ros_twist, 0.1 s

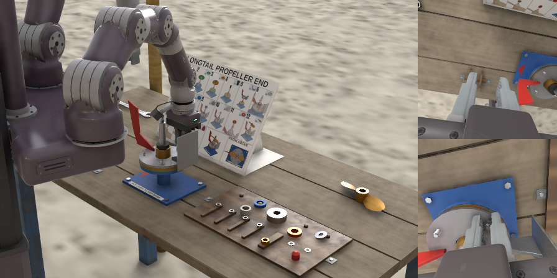R 431 126 107, 0 0 -100, 26 -97 0, 14. L 401 414 307, 0 0 -100, 26 -96 0, 30. Base. Camera -368 -1420 945, 45 79 -42, 87 -50 0

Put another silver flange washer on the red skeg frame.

right_twist: {linear: {x: 0.002, y: 0.000, z: -0.042}, angular: {x: 0.00, y: 0.00, z: 0.00}}
right_gripper: {position: 0.000}
left_twist: {linear: {x: 0.000, y: 0.000, z: 0.000}, angular: {x: 0.00, y: 0.00, z: 0.00}}
left_gripper: {position: 0.030}
cmd_vel: {linear: {x: 0.000, y: 0.000}, angular: {z: 0.00}}
